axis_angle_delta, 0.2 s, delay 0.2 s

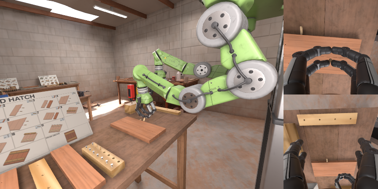R 518 -121 182, 0 0 -100, -100 1 0, 126, tips 18 -74 147, 18 74 147, -18 74 147, -18 -74 147. L 447 130 79, 0 -14 -99, -100 -4 0, 0, tips 18 8 130, 18 -6 129, -18 -10 131, -18 9 132. Base. Camera -6 672 364, 65 -73 -21, -75 -65 -6

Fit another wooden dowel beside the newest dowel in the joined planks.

right position: 0.0 0.0 0.0; thumb: 0.0 0.0 0.0; index: 0.0 0.0 0.0; ring: 0.0 -0.1 0.0
left position: 0.3 -7.7 -2.4; rotation: 0.93 0.01 -0.38 8.2; thumb: 0.0 -0.1 -0.1; index: 0.0 0.2 -0.2; middle: 0.0 0.5 -0.3; ring: 0.0 -0.5 -0.3
base: 0.0 0.0 0.0
